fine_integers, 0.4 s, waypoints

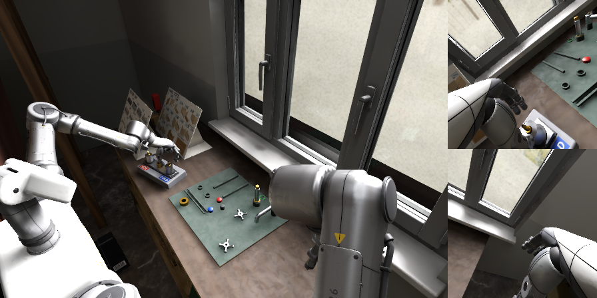R 454 -480 1225, 0 1 -100, 88 -48 0, 104, tips 9 -10 133, 25 112 135, 7 113 135, -11 113 131. L 606 397 904, 1 -2 -100, -97 26 -1, 49, tips 13 -18 134, 26 -83 136, 6 -84 136, -11 -43 71. Base. Camera 101 -566 1690, 55 61 -57, 71 -70 -5
45393,-47991,122453,-26945,-16071,-73,10370,876,-996,13308,2489,11224,13492,652,11268,13535,-1136,11307,13135,60620,39736,90427,19095,-24918,315,4880,1331,-1847,13400,2605,-8336,13558,633,-8357,13572,-1093,-4321,7098,0,0,0

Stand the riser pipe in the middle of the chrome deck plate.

45455,-48109,122376,-26932,-16061,-82,10370,877,-993,13309,2491,11221,13493,655,11266,13535,-1140,11305,13136,66284,25437,92556,18604,-25241,131,4883,1341,-1809,13399,2603,-8343,13556,629,-8406,13569,-1093,-4337,7067,-8,-1,0
